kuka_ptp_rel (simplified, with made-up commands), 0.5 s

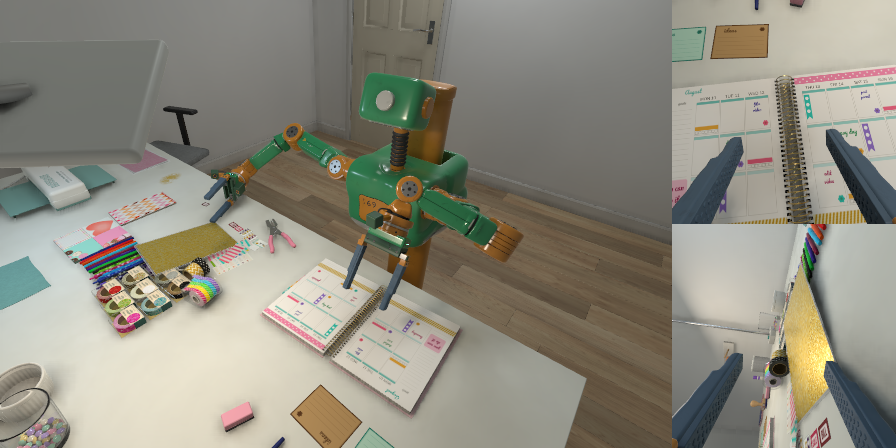R joints 30 107 -68 80 40 57 -40, 404 -414 792, 91 40 -9, -5 -11 -99, 78. L joints 113 51 -76 117 -95 98 67, 413 169 832, 57 1 -82, 4 -100 2, 80. Torso joints 514. Camera 846 465 1375, -62 -54 -58, -65 76 0

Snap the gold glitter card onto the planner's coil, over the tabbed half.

R: PTP_REL {A1 1.30, A2 2.71, A3 1.50, A4 6.87, A5 3.73, A6 -7.74, A7 -1.38}
R: GRIP(80.0)
L: PTP_REL {A1 0.07, A2 0.09, A3 0.06, A4 0.16, A5 0.08, A6 0.05, A7 0.07}
